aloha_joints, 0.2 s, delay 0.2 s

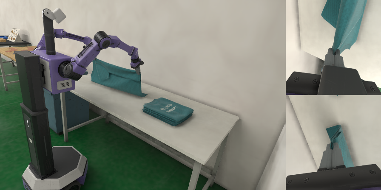R joints 152 24 7 86 -17 -50 -70, 631 -348 260, 43 0 -90, -90 0 -43, 4. L joints 142 35 34 87 -43 -64 -41, 635 272 259, 42 -1 -91, -91 0 -42, 5. Torso joints 712. Base. Camera -569 -1343 696, 73 56 -38, 64 -77 9
[2.473, 0.617, 0.600, 1.525, -0.758, -1.125, -0.710, 0.05, 2.649, 0.426, 0.122, 1.503, -0.296, -0.877, -1.218, 0.05, 0.712, 0.000, 0.000, 0.000]

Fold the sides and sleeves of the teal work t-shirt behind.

[2.495, 0.635, 0.577, 1.584, -0.793, -1.093, -0.689, 0.00, 2.674, 0.429, 0.101, 1.562, -0.320, -0.830, -1.217, 0.00, 0.712, 0.000, 0.000, 0.000]
